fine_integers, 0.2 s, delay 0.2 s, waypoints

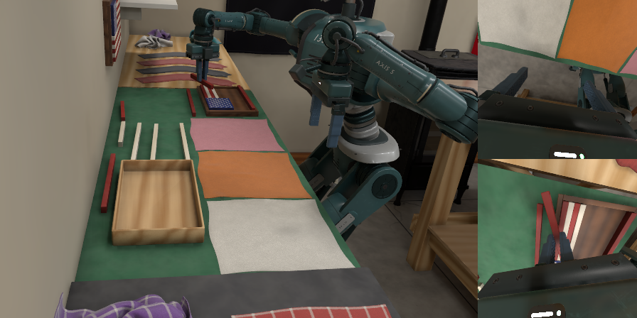R 408 -322 73, 0 0 -100, -92 -40 1, 11. L 219 420 172, 0 0 -100, 0 -100 0, 110. Base. Camera 582 1309 535, -18 -88 -43, -98 17 8
40820,-32212,7315,26218,-17218,-34,1074,21910,42039,17228,31378,-5,58,11000,0,0,0

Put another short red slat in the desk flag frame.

38692,-31685,7358,25055,-18886,-38,871,21903,42034,17235,31415,1,2,11000,24,14,-6
